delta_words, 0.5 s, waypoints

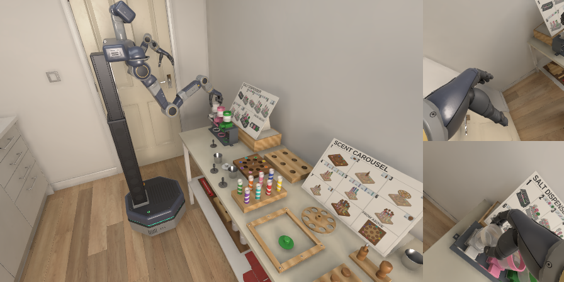R 9 577 1512, 0 100 1, 83 -1 55, 50, tips 14 14 124, 24 79 125, 6 80 126, -10 40 59, -21 39 54. L -395 338 1850, 0 100 0, -92 0 -40, 96, tips 15 12 123, 21 -106 124, 4 -106 125, -13 -107 122, -28 -104 102. Base. Camera 803, -2 51 86, 100 4 0

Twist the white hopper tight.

R left 1 away 1 cw 58 close 14t502522497i499489499m500487497r499502498l500501498 L near 1 tipaway 0 B500500500
